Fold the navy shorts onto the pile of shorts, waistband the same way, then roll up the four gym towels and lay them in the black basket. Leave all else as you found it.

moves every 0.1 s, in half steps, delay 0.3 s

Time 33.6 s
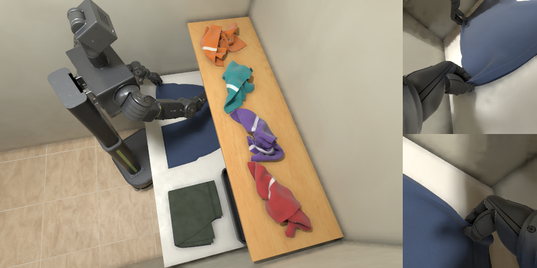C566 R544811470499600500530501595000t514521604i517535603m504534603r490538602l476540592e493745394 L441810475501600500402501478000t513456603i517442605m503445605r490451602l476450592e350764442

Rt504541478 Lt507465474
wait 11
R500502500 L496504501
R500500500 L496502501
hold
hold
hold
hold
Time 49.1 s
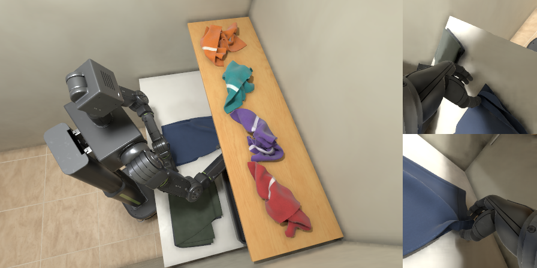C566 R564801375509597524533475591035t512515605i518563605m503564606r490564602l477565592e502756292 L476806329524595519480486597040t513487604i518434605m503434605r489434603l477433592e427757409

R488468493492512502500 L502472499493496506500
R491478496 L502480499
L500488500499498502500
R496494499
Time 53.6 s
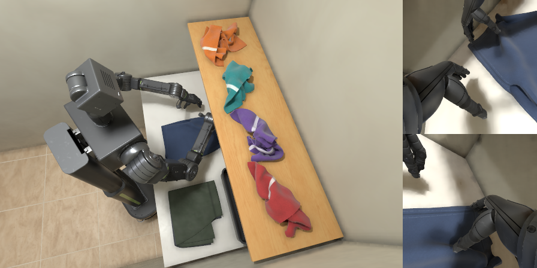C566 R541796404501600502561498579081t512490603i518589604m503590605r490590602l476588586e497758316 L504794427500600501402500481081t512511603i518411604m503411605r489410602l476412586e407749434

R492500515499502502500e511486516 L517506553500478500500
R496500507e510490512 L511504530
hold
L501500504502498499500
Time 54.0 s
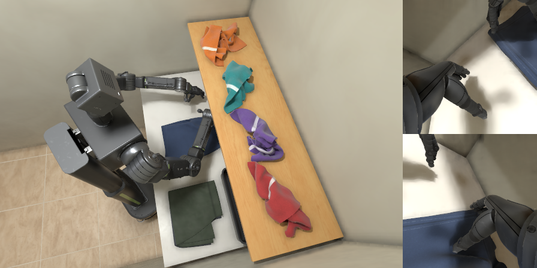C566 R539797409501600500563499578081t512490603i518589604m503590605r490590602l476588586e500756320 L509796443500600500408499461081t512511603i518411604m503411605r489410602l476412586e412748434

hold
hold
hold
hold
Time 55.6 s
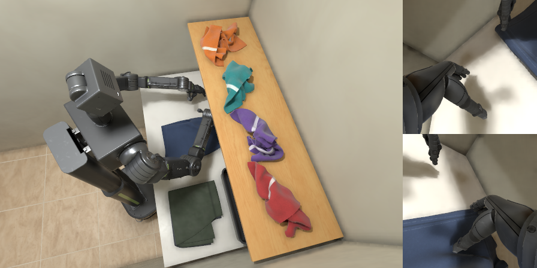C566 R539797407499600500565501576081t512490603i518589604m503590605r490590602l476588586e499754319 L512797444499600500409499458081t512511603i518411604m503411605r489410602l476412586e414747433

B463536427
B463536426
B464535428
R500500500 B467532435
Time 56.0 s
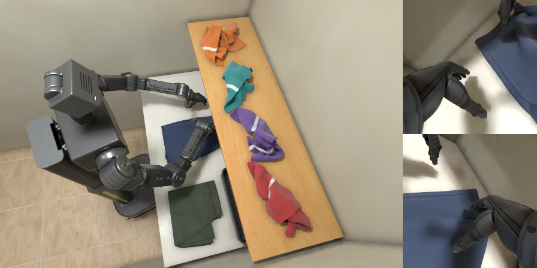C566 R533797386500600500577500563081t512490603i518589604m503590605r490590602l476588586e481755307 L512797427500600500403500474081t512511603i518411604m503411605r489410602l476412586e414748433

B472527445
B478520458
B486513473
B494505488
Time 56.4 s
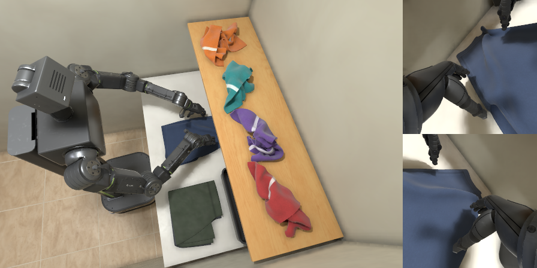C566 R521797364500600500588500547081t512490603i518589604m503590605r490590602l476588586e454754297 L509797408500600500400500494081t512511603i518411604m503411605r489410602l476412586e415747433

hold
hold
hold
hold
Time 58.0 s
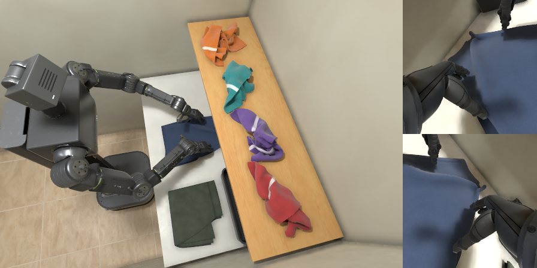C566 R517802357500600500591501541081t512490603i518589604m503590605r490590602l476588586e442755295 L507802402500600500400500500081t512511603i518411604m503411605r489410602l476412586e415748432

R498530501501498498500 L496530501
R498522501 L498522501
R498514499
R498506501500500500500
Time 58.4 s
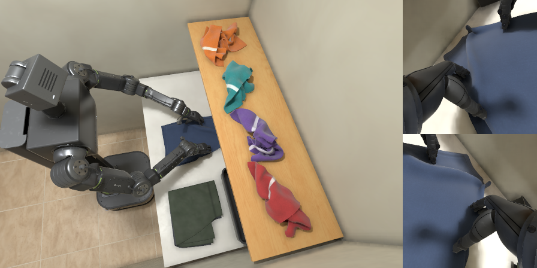C566 R517809358500600500591501541081t512490603i518589604m503590605r490590602l476588586e441755297 L507809403500600500400500500081t512511603i518411604m503411605r489410602l476412586e414750430

Lm501499500
hold
Rm501500501
R498504499t501500500 Lm501499501
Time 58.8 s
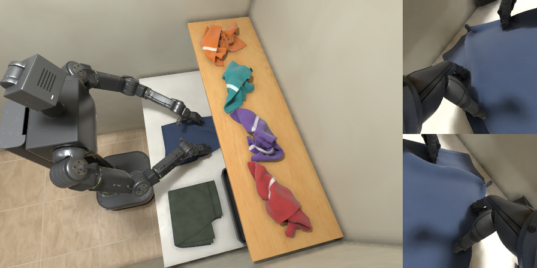C566 R517810358501600500591499542081t512490603i518590604m503590605r490590602l476588586e441756297 L507810403501600500400501500081t512511603i518411604m503410605r489410602l476412586e414751429

Rt501502501i500499500m501498501r500499500 Lt500497501m501502501r500501500
Rt500510501i500495501m500495500r500495500l500497502 Lt500490502i500505501m500506501r500505500l500504502
Ri500494501 Lr500505500
Ri500492501m500494500r500496500 Lt500492501i500506501r500505500
Rt501507501i500493501m500494501r500496500l500497502 Lt500494500i500507500m500506500r500505500
Rt501507501i500494501m500493501r500496500l500496502 Lt500494500r500505500
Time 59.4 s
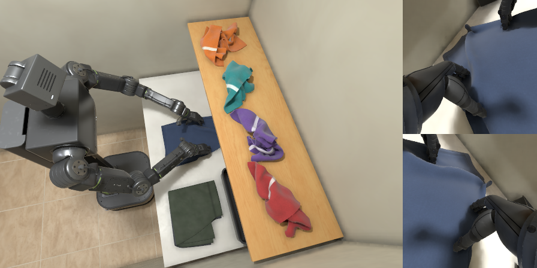C566 R517810358501600500591499541081t512493604i518587605m503589605r490587602l476587587e441756297 L507810403501600500400501500081t512507604i518413605m503412605r489413602l476415587e414751429

R498504499t501507500i500494500r500496500 Lt500494500i500506500m500506500r500506500l500496498
Rm500494500r500496500l500497501 Lt500493501i500507501m500507501r500506500
Rt500506500i500495500r500495500l500497501 Lt500493500i500508501r500506500
Rt500508500i500494500m500494500r500495500 Lm500507501r500505500
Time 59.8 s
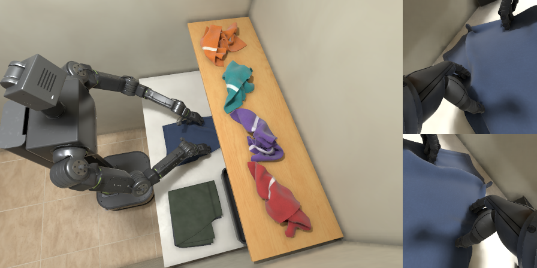C566 R517810358501600500591499541072t512498604i518581605m503584605r490582602l476582589e441756297 L507810403501600500400501500072t512501604i518419605m503415604r490419602l476416588e415751429

Ri500494500m500494500r500495500l500495502 Lr500505500
Rt500508500i500494500r500495500l501490502 Lt501494500i500505500m500506500r500505500
R498504499i500494500m500494500r500495500 L496506501501498502500t501494500r500505500
Rt500507501i500494501m500494501r500495500l500494500 Lt500494500i500505500m500506500r500505500
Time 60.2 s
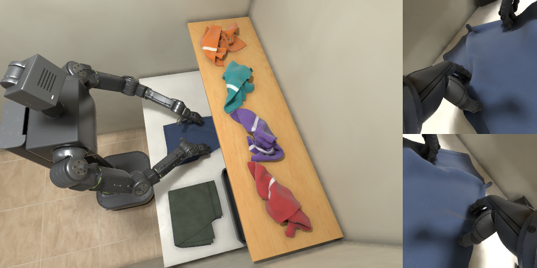C566 R517810358501600500591499542062t512503604i518576605m503580605r490576602l476579590e441756297 L507810403501600500400501500063t512497604i518423605m503419605r490426602l476413586e415750429

Ri500494501r500495500l500496500 L496504501t500494500i500505500m500506500r500505500
Ri500495500m500495500r500495500l500496500 Lt500494500i500505500r500505500
Rm500495500r500495500l500495500 Li500505500m500505500r500505500
Rt501503500i500496500m500495500r500495500l500496500 Lt500495500i499506500m500505500r500505500
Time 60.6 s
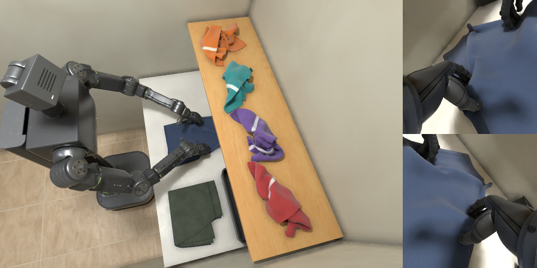C566 R517810358501600500591499542054t512507604i518572605m503575605r490570602l477569592e441756297 L507810403501600500400501499058t512494604i518426605m503422605r490431602l476413586e414751429

Ri500495500m500495500r500495500l500496500 Lt500495500r500505500
Rm500495500r500495500l500495500 Lt500495500i499505500m500505500r500505500
Rt500499500i499495500m500495500r500495500 Li500505500r500505500
R498504499i499495500m500495500r500495500l500495500 Li500505500m500505501r500505500
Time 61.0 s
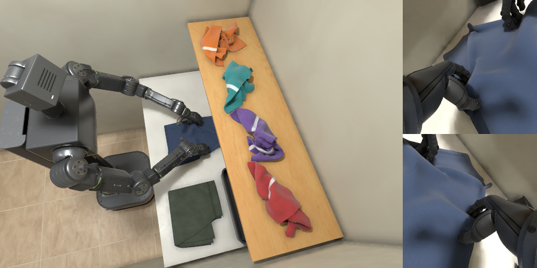C566 R517810358500600500591500542049t512508605i518568605m503571605r490564602l477563592e441756297 L507810403500600500400500499051t512491604i518429605m503426605r490437602l476413586e414751429

Ri499494500m500495500r500495500l500495500 Lt501496500i500505500m500505501r500505500
Ri500494500m500495500r500495500l500495500 Li500505500r500505500
Ri500494500m500495500r500495500l500495500 Lt500496500i500505500m500505500r500505500
R497504497i500493500m500495500r500495500l500495500 Lt500496500i500505500m500505500r500505500
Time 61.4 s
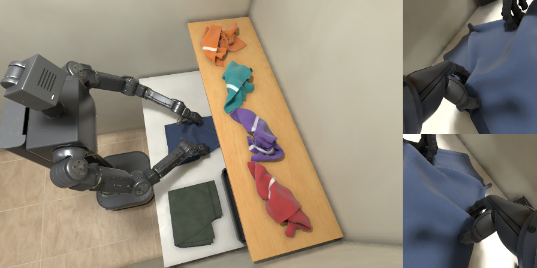C566 R517810358500600500591499542046t512507605i518564606m503567605r490558602l477558592e441756297 L507810403500600500400500499046t512489604i518432605m503430605r490443602l476413586e414751429

Ri500493500m500495500r500495500l500495500 Li500505500m500505500r500505500
Ri500492499m500495500r500494500l500495500 Lt500496500i499505500m500505500r500505500
Ri500491499m500495500r500494500l500495500 Lt500496500i499505500m500505500r500505500
Ri499492499m500495500r500494500l500494500 Lt500496500i499506500m500505500r500505500
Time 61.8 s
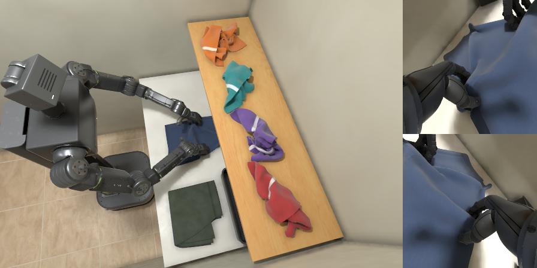C566 R517810358501600500591499542041t512507605i518559606m503562605r490552602l477551592e441756297 L507810403500600500400500499040t512487604i518436605m503433605r490449602l476413586e414751429

Ri499493500m500495500r500494500l500494500 Lt500496500i500506500m500505500r500505500
Ri499493500m500495500r500494500l500494500 Lt500495500i500506500m500505500r500506500
Ri500493500m500495500r500494499 Li500507500m500505500r500506500
Ri500491499m500495500 Lt500495500i500507500m500505500r500505499
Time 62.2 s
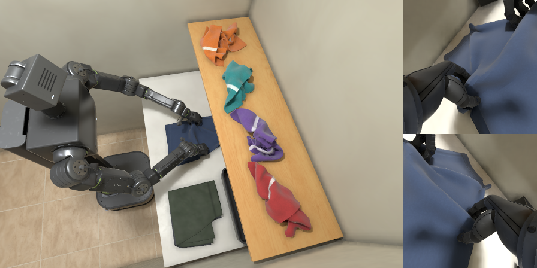C566 R517810358501600500591499541034t512507605i518552606m504556605r490545603l476545592e441756297 L507810403500600500400500499035t512486605i518440606m503438605r490455603l476413586e414751429

Ri500491498m500495500 Lt500495500i500508499m500505500
Ri500491498m500495500 Lt500494500i500509499m500505500
Ri500493498m500495500 Lt500494500i499508499m500505500r500501500
Rm500495500 Lt500493500i499507500m500505500
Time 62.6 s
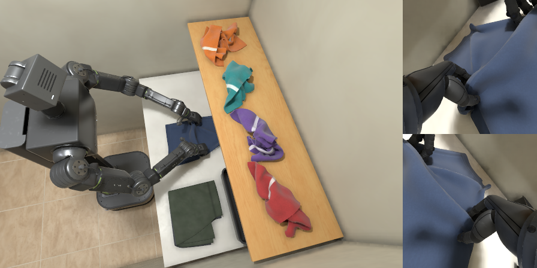C566 R517810358501600501591499541029t512507605i518547607m504550605r490539602l476540592e441756297 L507810403500600500400500499027t512483605i518445606m504443605r489461602l476413586e414751429

Rm500495500 Lt500492499i499508499m500505500
Rm500495500 Lt500492499i500509499m500506500
Rm500495500 Lt500491499i500504498m500506499
Rt501520498i499495498m500498499 Lt500497499m500506499
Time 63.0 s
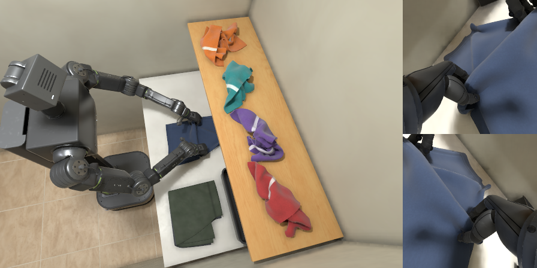C566 R517810358500600500591500541022t512507605i518540605m504544605r490538602l476540592e441756297 L507810403500600500400500499018t512480605i518451607m504448606r489462602l476413586e415751429

Rt503537491i498487493m500495496 Lm500506499
Rt505549481i496481488m501491494 Lm500505500
Rt505546478i496479487m501489494 Li500501500m500506500
Lt501487497i499506498m500503498r500498500
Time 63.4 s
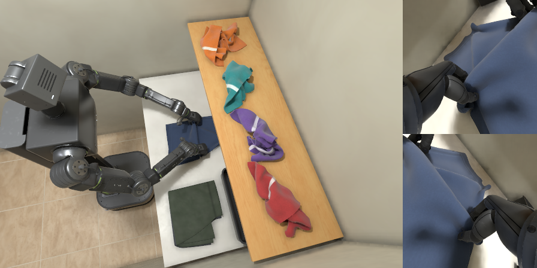C566 R517810358500600500591500541013t513513605i518537604m504540605r490538602l476540592e441756297 L507810403500600500400500499012t512478605i518453606m504453606r489462602l476413586e415750429

Rt505542478m502489495 Lt503471489i499514494m500507495l500501500
Rt505543477m502488494 Lt506459478i498521489m501511493r500499500l500501501
Lt506460477i498521488
Rt505544476
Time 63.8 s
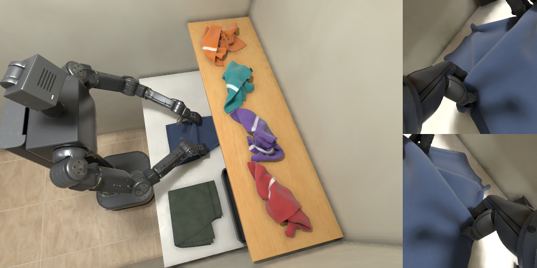C566 R517810358500600500591500541004t514521604i518538604m504538604r489539602l476540592e441756297 L507810403500600500400500499009t512476604i518455605m503455606r489461602l476413586e415750429

Lm498509495r500502499
Lt506461477i498521488
Lm498510495r501503499l500501500
Li498522488m501511495
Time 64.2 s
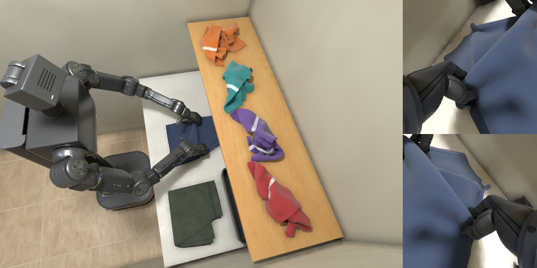C566 R517810358500600500591500541004t514521604i518538604m503538605r489539602l476540592e441756297 L507810403500600500400500499003t513473604i518456605m507458604r489459603l476414587e414751429

L499502502
R498504499 Ll500511505
Lt506460476i498523488m501511494l501515505
R498502499 L499502502l501512504
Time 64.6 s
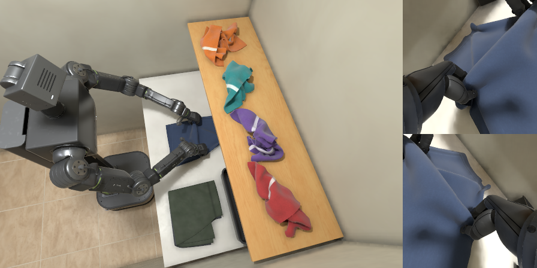C566 R517810358500600500591500541004t514521604i518538604m503538605r489539602l476540592e441755297 L507810403500600500400500499003t512473604i518456605m504458604r489459603l476415587e415751429

Li498524488m502511494
Ll500502500
Li498524487m500512494
L499502502t507459475l500502500
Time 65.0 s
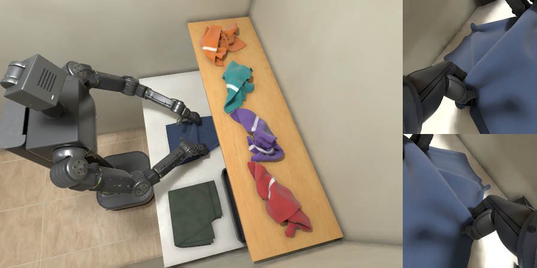C566 R517810358500600500591500541004t514521604i518538604m503538605r489539602l476540592e441756297 L507810403500600500400500499003t512473604i518457605m504458604r489459603l477428592e414751429

Lt507458475l500502500
Li498524486m501512493
Ll500502500
Li497525486m501513493l500502500
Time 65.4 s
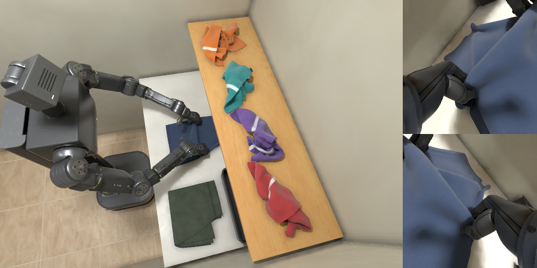C566 R517810358500600500591500542004t514522604i518538604m503538605r489539602l476540592e441756297 L507810403500600500400500499003t512473604i517457606m504459605r489459603l477431592e414751429

L498500501
Ll500502500
R499502498 Lt507457474l500502500
Ll500502500
Ll500502500
Ll500502500
Ll500502500
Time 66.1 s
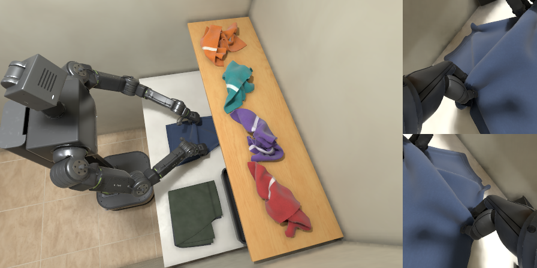C566 R517810358500600500591500542004t514522604i518538604m503538605r489539602l476540592e441756297 L507810403500600500400500499002t512473604i518458606m503459605r489459603l477435592e414750429

Ll500502500
R498500499 Ll500502500
R498492499 L498492501499500498500l500502500
R498482499501500498500m502488493 L496482501l500502500
R497468497503500495500 L497466503501500496500l500502500
R497456497502500493500 L496454501500500494500l500502500
R495448495502500493500 L496446499500500492500l500502500
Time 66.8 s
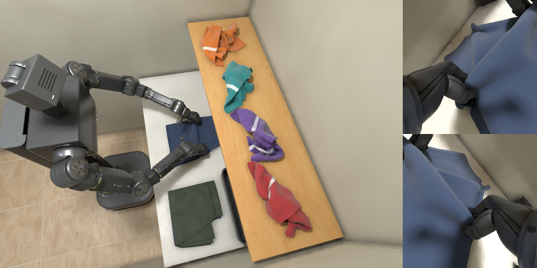C566 R517809358500600500591500542004t514522604i518539604m503538605r489539602l476540592e441756297 L507809403500600500400500499002t512473604i518457606m503459605r489459603l477439592e414751429

R495444497504500493500 L494444500500500492500l500502500
R495444497504500493500 L494444502500500492500l500502500
R497444497504500493500 L496446501500500492500l500502500
R497448497502500493500 L496448501500500492500l500503500
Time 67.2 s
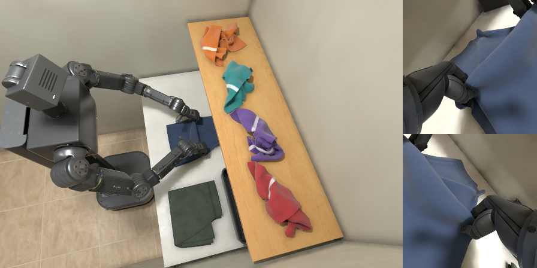C566 R517802357504600501591496542004t514523604i518539605m503539606r489539602l476540592e440756294 L507802403504600500400504499002t512473604i518457606m503459605r489459603l477441592e413750432

R497454497503500495500 L496454499500500494500
R497462497503500495500 L496462501501500496500l500503500
R497472497 L496472501501500496500
L498482501l500503499
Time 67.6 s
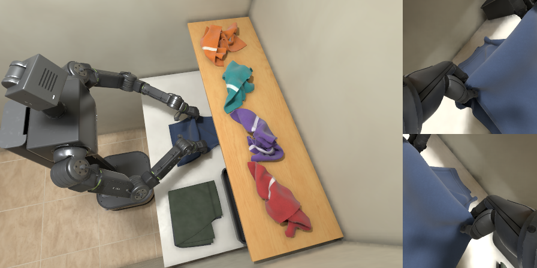C566 R517794357508600504591491541004t514523604i518540605m503539606r489539602l476540592e440756292 L506794403508600500400508499002t512473604i518457606m503458606r489459603l477444592e411749435

Lm502514492
R499496498 Ll501502500
hold
hold
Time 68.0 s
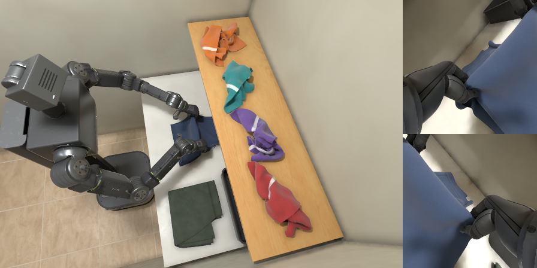C566 R516790357509599505590490541004t514523604i518540605m503539606r489539602l476540592e440756291 L506790403510599500401510499002t512473604i518457606m503458606r489459603l477447591e410749437

Ll500502500
hold
R498488499499500498500 L498488499e504492507
R497474497501502496500 L496474499501498496500l500502500
R497452497504504491500 L496452499502496491500
R495434497505506488500 L496436499501494487500l501502500
R495422497506508486500e506494490 L496422499500492485500i496526485r500503499l501502500
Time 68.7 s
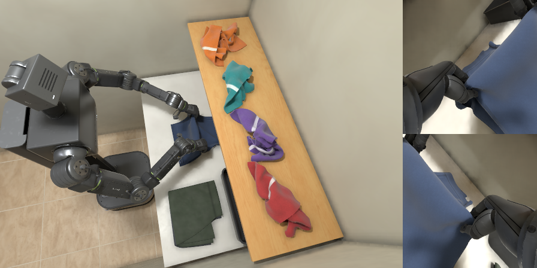C566 R517789357510599505590489541004t514523604i518540605m503539606r489539602l476540592e440756291 L506789403511599500401511499002t512473604i518457606m503458606r489459603l477450592e410749437

R495416497506508486500 L496416499500492485500
R495416497506506486500 L495416497502492485500l500502499
R495416495506506486500 L495416497502494485500
R495416491504504486500 L494416493502496485500t507457474
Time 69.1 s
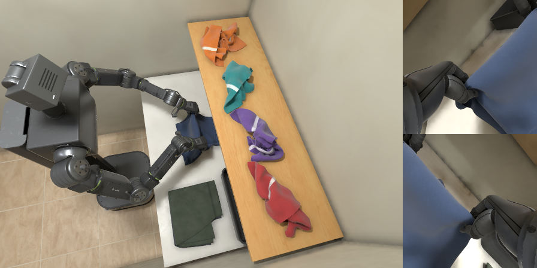C566 R516779357517598507591482538004t514523604i518540605m503539606r489539602l476540592e440756289 L506779403517598501402517496002t512473604i518457606m503458606r489459603l477452592e410747439

R496416487504502486500 L495416489502498485500
R496416480504502486500 L495416483502498485500
R497418476506500486500 L497418476502500485500
R498426465506500486500 L498426465502500485500e525490493
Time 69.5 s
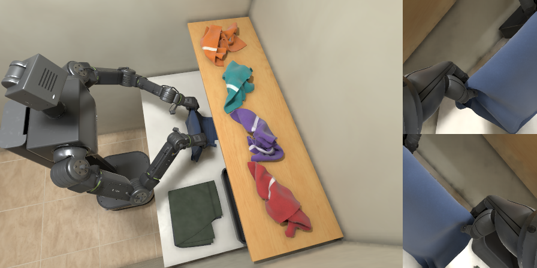C566 R516766356524597509590474534004t514523604i518540605m503539606r489539602l476540592e441755288 L506766403526597502404526493002t512472604i518457606m503458606r489459603l477454591e410746440

R501436452506500486500 L501436452501500483500
R503452437505500488500 L503452439500500485500
R506466426504500491500 L506464427
R509478421 L509476421500500494500
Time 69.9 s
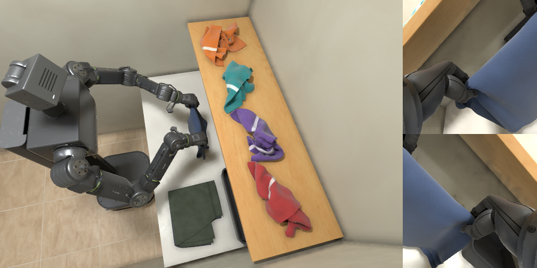C566 R516753353532594512588466533003t514524604i518540605m503539606r489539602l476540592e442754285 L506753399533594503406534493002t512472604i518457606m503458606r489459603l477454591e412745440

R509484416501502496500 L510482418
R510488418 L510488418501502496500
R510490418501500498500 L510492418
R510492418501500498500 L512492418
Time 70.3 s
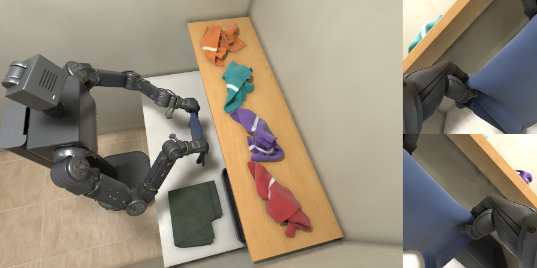C566 R518748341537592514586461532003t514524604i518540605m503539606r489539602l476540592e441753277 L508747388539592503408539493002t512472604i518457606m503458606r489459603l477454591e417745434

R512494418e481478433 L512494418499500496500e535494440
R512494418 L512494418
R512494418501502498500 L512494418
R511496422 L511494422501502498500
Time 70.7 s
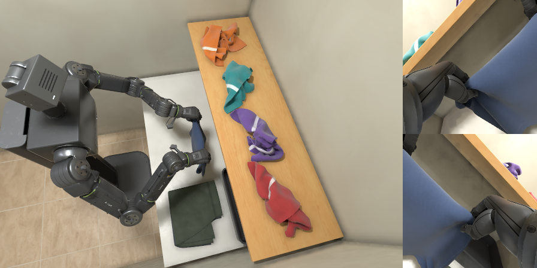C566 R520746328538591514586459532003t514524604i518540605m503539606r489539602l476540592e438751266 L510746374540592503409540493002t512472604i518457606m503458606r489459603l477454591e423746424

R509496429 L509496431
R506496442499500498500 L507496444
R504496457 L504496457499500498500
R503498472 L501496473
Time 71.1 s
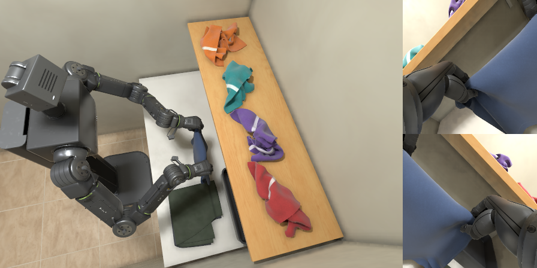C566 R522746315539591515585458531003t514524604i518540605m503539606r489539602l476540592e434747256 L512746361541591503409541494002t512472604i518457606m503458606r489459603l477454591e428745414

hold
L497498497499500498500
hold
hold
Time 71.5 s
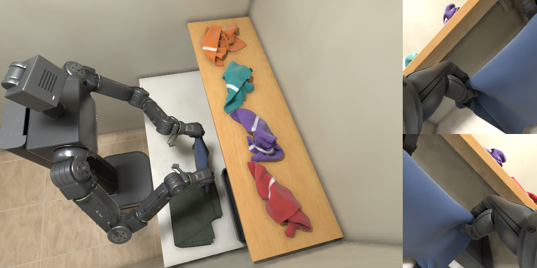C566 R523746307539591515585458531003t514524604i518540605m503539606r489539602l476540592e432745251 L513746354542591503409542494002t512472604i518457606m503458606r489459603l477454591e430744408

hold
hold
hold
R495496504 L495498505
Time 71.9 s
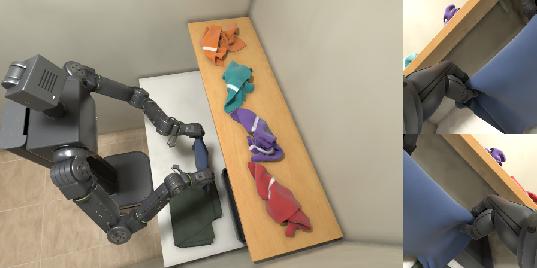C566 R523746307540591515585458531003t514524604i518540605m503539606r489539602l476540592e431744250 L513746353542591503410542494002t512472604i518457606m503458606r489459603l477454591e430744407

hold
hold
R497498503
L497496503
